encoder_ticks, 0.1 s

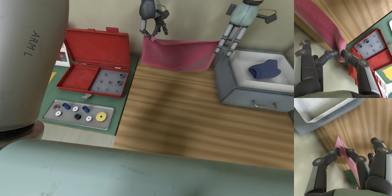R joints 130 20 -141 65 -77 48 -34, 644 -293 279, 0 0 -100, -92 39 0, 0, tips 0 -15 146, 23 77 145, 0 3 146, -23 77 145. L joints 125 -10 -143 48 -70 63 94, 662 55 275, -1 1 -100, -67 74 1, 2, tips 0 1 143, 23 -87 141, 0 -18 144, -23 -78 145. Torso joints 674. Base. Camera 125 6 586, 52 6 -85, 11 -99 0
3531,2274,445,2787,1176,2590,1667,0,0,-15,146,23,77,145,0,3,146,-23,77,145,3469,1937,421,2599,1249,2768,3119,2,0,1,143,23,-87,141,0,-18,144,-23,-78,145,674,0,0,2048

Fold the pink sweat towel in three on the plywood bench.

3534,2310,473,2848,1186,2547,1703,0,0,21,124,23,77,145,0,-42,109,-23,77,145,3468,1981,494,2663,1233,2688,3142,0,0,-24,124,23,-87,141,0,21,121,-23,-78,145,674,0,0,2048
